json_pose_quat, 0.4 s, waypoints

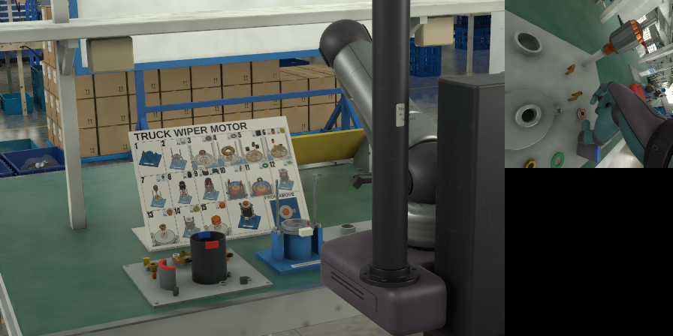R 542 -280 20, -16 -19 -97, 78 -63 -1, 21, tips 17 21 107, 17 72 107, 6 43 74, -10 40 66, -21 39 60. Base. Camera -1074 771 662, 90 -36 -24, -38 -93 -3
{"arm": {"position": [0.542, -0.280, 0.020], "rotation": [0.050, 0.895, 0.428, -0.113], "gripper": 0.021, "thumb": [0.017, 0.021, 0.107], "index": [0.017, 0.072, 0.107], "middle": [0.006, 0.043, 0.074], "ring": [-0.010, 0.040, 0.066], "little": [-0.021, 0.039, 0.060]}, "base": [0.000, 0.000, 0.000]}

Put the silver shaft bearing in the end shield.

{"arm": {"position": [0.541, -0.280, 0.002], "thumb": [0.017, 0.021, 0.106], "index": [0.017, 0.072, 0.108], "middle": [0.006, 0.043, 0.073]}}
